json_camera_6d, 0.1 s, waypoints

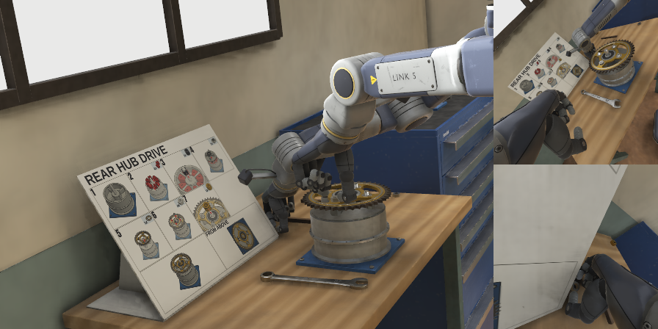R 73 155 1604, 13 96 24, -31 -19 93, 14, tips 17 26 106, 18 67 107, 6 43 74, -10 40 66, -21 39 60. L 138 60 1110, 13 96 24, 53 14 -83, 15, tips 18 -26 106, 17 -68 108, 6 -43 74, -10 -40 66, -21 -39 60. Base. Camera 544, -12 -96 -24
{"right": {"position": [0.073, 0.155, 1.604], "rotation": [-0.942, 0.196, -0.271, -0.308, -0.195, 0.931], "gripper": 0.014, "thumb": [0.017, 0.026, 0.106], "index": [0.018, 0.067, 0.107], "middle": [0.006, 0.043, 0.074], "ring": [-0.010, 0.040, 0.066], "little": [-0.021, 0.039, 0.060]}, "left": {"position": [0.138, 0.060, 1.110], "rotation": [0.837, -0.233, 0.495, 0.532, 0.140, -0.835], "gripper": 0.015, "thumb": [0.018, -0.026, 0.106], "index": [0.017, -0.068, 0.108], "middle": [0.006, -0.043, 0.074], "ring": [-0.010, -0.040, 0.066], "little": [-0.021, -0.039, 0.060]}, "base": [0.000, 0.000, 0.000]}

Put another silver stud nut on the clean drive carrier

{"right": {"position": [0.073, 0.157, 1.605], "rotation": [-0.943, 0.190, -0.272, -0.308, -0.195, 0.931], "gripper": 0.014, "thumb": [0.017, 0.026, 0.106], "index": [0.018, 0.067, 0.107], "middle": [0.006, 0.043, 0.074], "ring": [-0.010, 0.040, 0.066], "little": [-0.021, 0.039, 0.059]}, "left": {"position": [0.138, 0.060, 1.110], "rotation": [0.834, -0.234, 0.500, 0.537, 0.136, -0.833], "gripper": 0.015, "thumb": [0.018, -0.026, 0.106], "index": [0.017, -0.068, 0.107], "middle": [0.006, -0.043, 0.074], "ring": [-0.010, -0.040, 0.066], "little": [-0.021, -0.039, 0.060]}, "base": [0.001, 0.000, 0.000]}
